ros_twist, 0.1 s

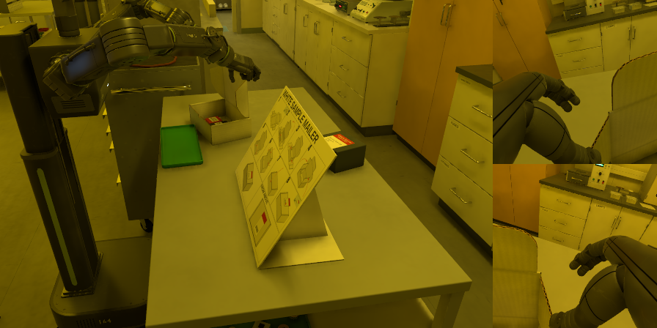R 582 -107 230, 10 49 -87, 99 -7 8, 56, tips 12 5 104, 20 74 105, 5 74 106, -8 34 56, -18 33 50. L 521 175 224, 22 -44 -87, -95 -31 -9, 56, tips 13 -5 105, 20 -74 105, 5 -74 105, -8 -34 56, -18 -33 50. Base. Camera 404 -1365 621, 12 86 -49, 99 -15 -2

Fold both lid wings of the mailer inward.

right_twist: {linear: {x: -0.016, y: -0.012, z: 0.007}, angular: {x: 0.16, y: 0.01, z: -0.73}}
right_gripper: {position: 0.056}
right_thumb: {thumb_x: 0.000, thumb_y: 0.000, thumb_z: 0.000}
right_index: {index_x: 0.000, index_y: 0.000, index_z: 0.000}
right_middle: {middle_x: 0.000, middle_y: 0.000, middle_z: 0.000}
right_ring: {ring_x: 0.000, ring_y: 0.000, ring_z: 0.000}
right_little: {little_x: 0.000, little_y: 0.000, little_z: 0.000}
left_twist: {linear: {x: -0.029, y: 0.016, z: -0.002}, angular: {x: -0.16, y: -0.01, z: 0.67}}
left_gripper: {position: 0.057}
left_thumb: {thumb_x: 0.000, thumb_y: 0.000, thumb_z: 0.000}
left_index: {index_x: 0.000, index_y: 0.000, index_z: 0.000}
left_middle: {middle_x: 0.000, middle_y: 0.000, middle_z: 0.000}
left_ring: {ring_x: 0.000, ring_y: 0.000, ring_z: 0.000}
left_little: {little_x: 0.000, little_y: 0.000, little_z: 0.000}
cmd_vel: {linear: {x: 0.000, y: 0.000}, angular: {z: 0.00}}
